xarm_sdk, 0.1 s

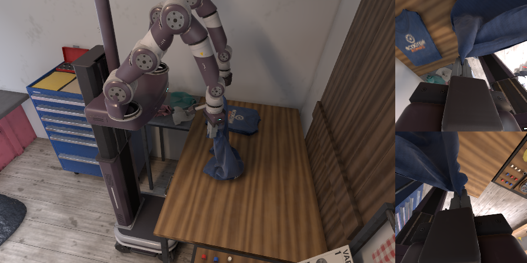R 400 -122 1193, 0 0 -100, 58 -82 0, 6. L 397 188 1193, 0 0 -100, -58 -82 0, 5. Base. Camera 476 -926 1865, -13 76 -64, 98 19 3
right.set_servo_cartesian([400.2, -122.0, 1193.3, -179.8, -0.1, 35.4])
right.set_gripper_position(58)
left.set_servo_cartesian([396.9, 188.4, 1192.6, -180.0, 0.2, -35.4])
left.set_gripper_position(49)
base.move(0.0, 0.0, 0.0)

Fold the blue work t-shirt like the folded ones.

right.set_servo_cartesian([399.8, -127.7, 1193.5, -179.8, -0.1, 36.4])
right.set_gripper_position(57)
left.set_servo_cartesian([397.1, 193.5, 1192.8, -180.2, 0.2, -35.7])
left.set_gripper_position(59)
